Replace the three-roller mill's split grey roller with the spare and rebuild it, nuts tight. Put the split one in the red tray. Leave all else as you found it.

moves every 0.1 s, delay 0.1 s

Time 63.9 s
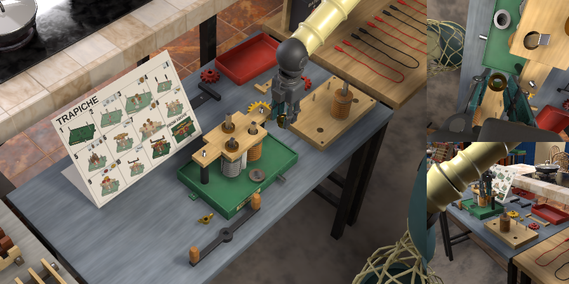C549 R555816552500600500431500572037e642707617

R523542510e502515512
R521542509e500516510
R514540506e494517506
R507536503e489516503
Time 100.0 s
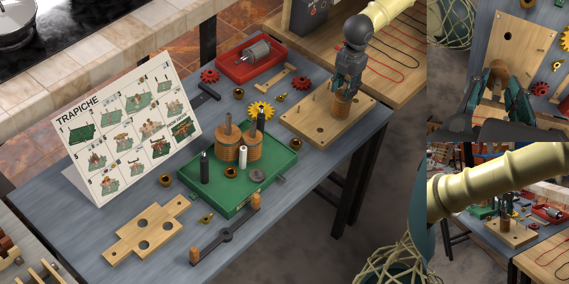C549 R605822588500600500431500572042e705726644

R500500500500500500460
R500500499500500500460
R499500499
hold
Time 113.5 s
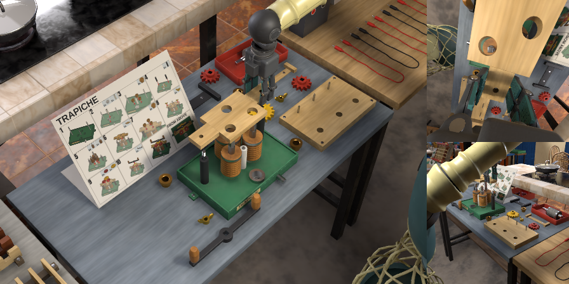C549 R535794558499600499431500572048e637708615

hold
hold
R500504500
R500510500499500501500
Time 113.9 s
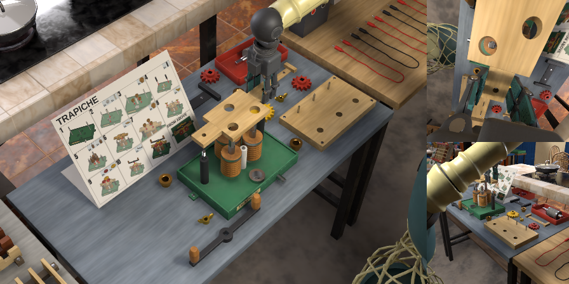C549 R536795559500600500431500572048e638708616

R500517500
R500521500498500502500e497511506
R500522499e498513508
R501520500498500502500e498512506
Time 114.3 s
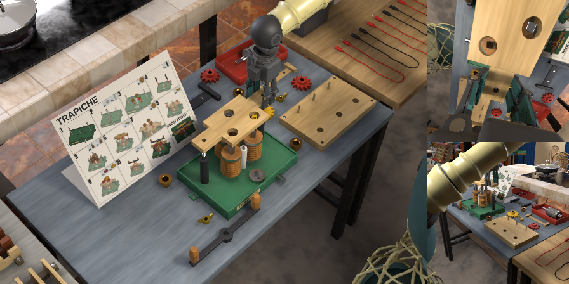C549 R536802559499600499431500572048e637711617

R500511500e499507504
R500502499
hold
hold
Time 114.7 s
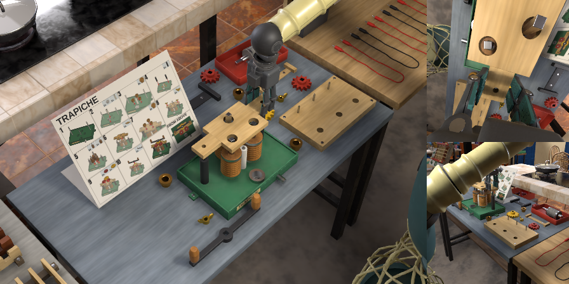C549 R536807559498600498431500572048e636714619

R500500500
R500501500
R500502500
R500503501
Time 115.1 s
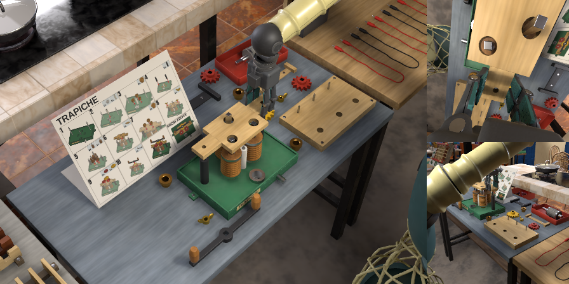C549 R536808559498600497431500572048e636714619

R501504501
R501505500
R501505500501500499500
R500505500
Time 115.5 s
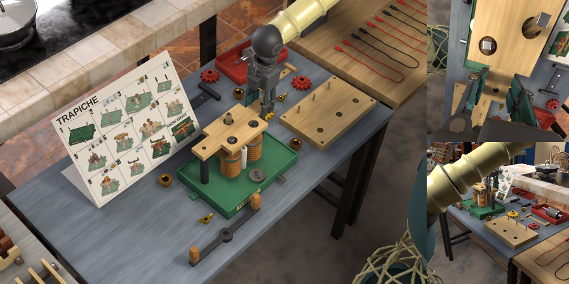C549 R536810559497600497431500572048e636715619

R500504500502500498500
R501504500502499498500
R501504500501498499500
R500504501501499499500
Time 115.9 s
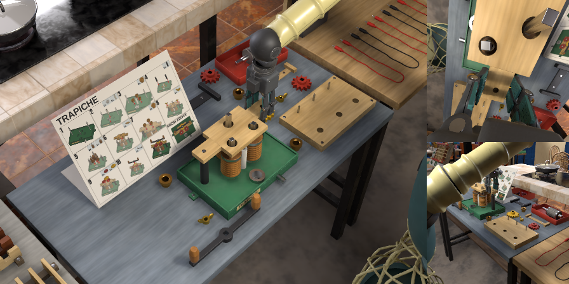C549 R536812559499600498431500572048e634715618

R499503502501501499500
R501502502501502499500
R502502502501502499500e498501499
R503502500e498501498
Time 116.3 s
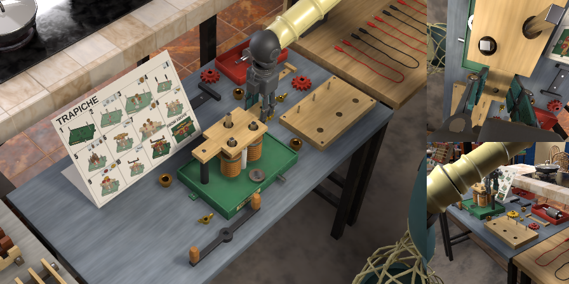C549 R536813559499600498431500572048e634715618

R502502498501500499500e496500497
R500503498501499499500e494501496
R498503499501498499500e494503497
R499505500
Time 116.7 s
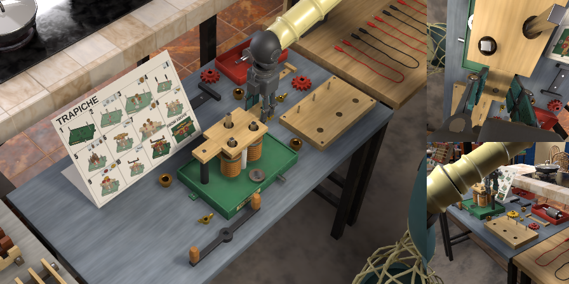C549 R536813558499600499431500572048e633716618

R500504501500501500500
R502502502499502501500
R502503502
R501504502
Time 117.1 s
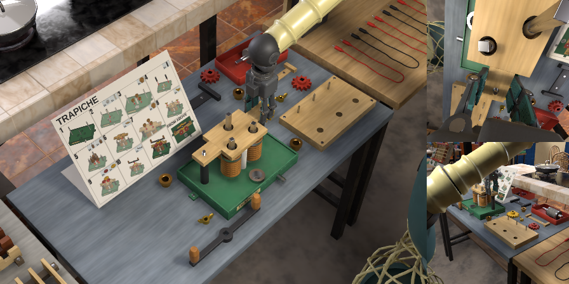C549 R536816559500600500431500572048e632716618

R500503501500500500500
R500503500
hold
R501501501
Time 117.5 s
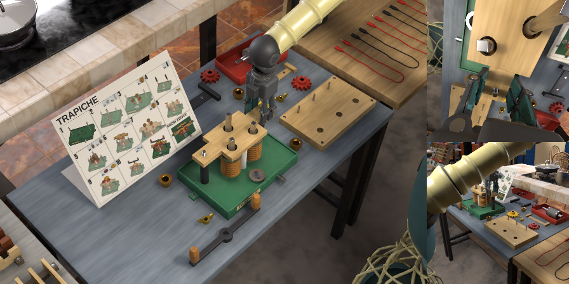C549 R536817559499600499431500572048e632717618

hold
hold
R500499500500500501500
hold
hold
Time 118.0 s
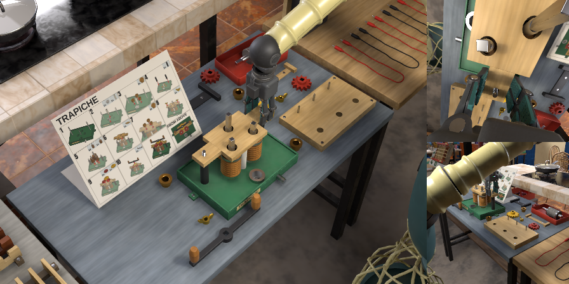C549 R536817559499600499431500572048e633717618

R500499500499500500500
hold
R500499500500500501500
hold
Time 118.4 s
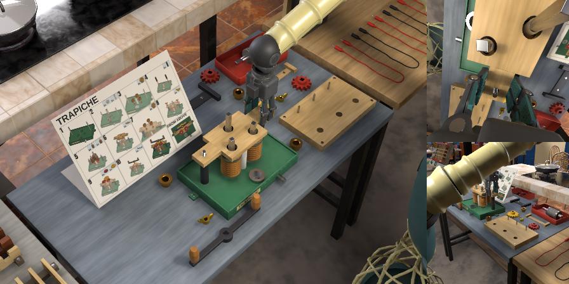C549 R536817559499600498431501572048e633718618

hold
R500499500500500500524
R500500500
R501500500501500499500
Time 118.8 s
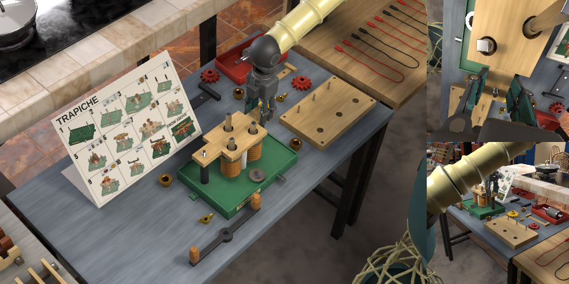C549 R536817559499600499431500572051e633717618

hold
hold
hold
R499487502
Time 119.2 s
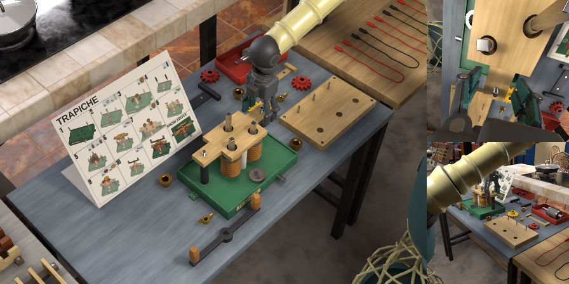C549 R536817559499600500431500572072e632717618

R498474507
R495473522e512496506
R492482536500500499488e512504511
R491497545e510510512
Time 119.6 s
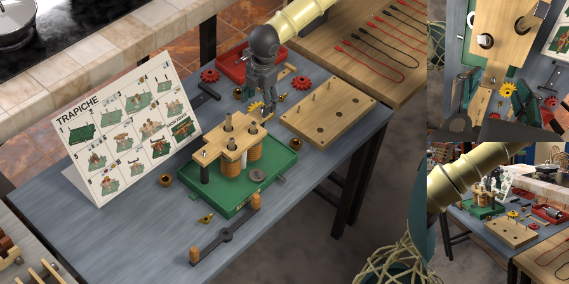C549 R535809563499600500431499572072e636714619

R490509545e507513512
R491520540e502517511
R491528536e499520510
R491534535e498522510
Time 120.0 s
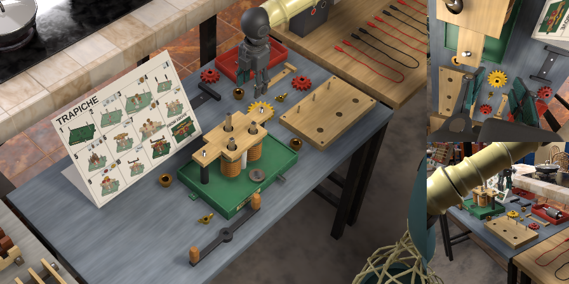C549 R531812582500600499431501572060e639720624

R492534535e497522509
R492533535e498522509
R492533534e497523508
R492533535e497523507
